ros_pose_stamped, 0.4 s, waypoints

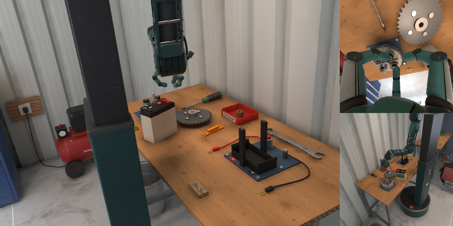R 168 397 134, 0 1 -100, -61 -79 -1, 34, tips 0 -26 137, 22 13 137, -21 12 137. Base. Camera -140 -801 573, 21 89 -41, 95 -28 -11
pose: {position: {x: 0.1678, y: 0.3970, z: 0.1338}, orientation: {x: -0.947, y: 0.322, z: 0.001, w: 0.003}}
gripper: {position: 0.0343}
thumb: {thumb_x: 0.0000, thumb_y: -0.0258, thumb_z: 0.1367}
index: {index_x: 0.0223, index_y: 0.0129, index_z: 0.1366}
middle: {middle_x: -0.0215, middle_y: 0.0124, middle_z: 0.1365}
base: {forward: 0.0000, left: 0.0000, turn_left: 0.000}

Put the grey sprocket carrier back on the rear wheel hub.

pose: {position: {x: 0.2126, y: 0.3261, z: 0.1106}, orientation: {x: -0.947, y: 0.322, z: -0.001, w: 0.001}}
gripper: {position: 0.0348}
index: {index_x: 0.0220, index_y: 0.0128, index_z: 0.1364}
middle: {middle_x: -0.0217, middle_y: 0.0126, middle_z: 0.1367}
base: {forward: -0.0001, left: 0.0000, turn_left: -0.001}
